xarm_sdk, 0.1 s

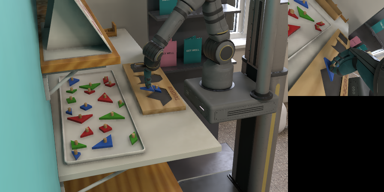R 350 -56 70, 1 0 -100, -21 -98 0, 6, tips 13 31 104, 20 50 106, 5 49 105. Base. Camera 749 1346 736, -23 -87 -44, -96 27 -3
arm.set_servo_cartesian([350.5, -55.9, 69.9, 179.8, -0.4, -12.3])
arm.set_gripper_position(67)
arm.move_thumb(13.0, 30.7, 104.0)
arm.move_index(20.1, 50.0, 105.8)
arm.move_middle(5.4, 49.3, 105.1)
base.move(0.0, 0.0, 0.0)

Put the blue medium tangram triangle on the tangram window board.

arm.set_servo_cartesian([331.5, -29.4, 63.8, 180.0, 0.0, -15.3])
arm.set_gripper_position(35)
arm.move_thumb(13.4, 32.9, 103.4)
arm.move_index(19.8, 48.8, 105.5)
arm.move_middle(5.4, 48.6, 104.8)
